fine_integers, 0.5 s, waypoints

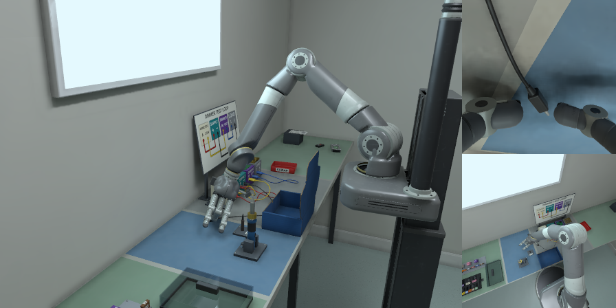R 632 76 817, 32 21 -92, -34 94 9, 28, tips 0 -27 158, 30 125 157, 0 25 160, -30 122 159. Base. Camera 135 1336 1506, 31 -90 -30, -94 -33 2
63206,7629,81710,-4586,27348,2180,2843,0,-2721,15768,3034,12507,15658,0,2452,16028,-3034,12235,15914,0,0,0

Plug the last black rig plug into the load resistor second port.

63151,7514,80089,-4572,27331,2158,2039,0,-2306,15809,3034,12536,15616,0,1952,16028,-3034,12516,15645,-13,0,-2
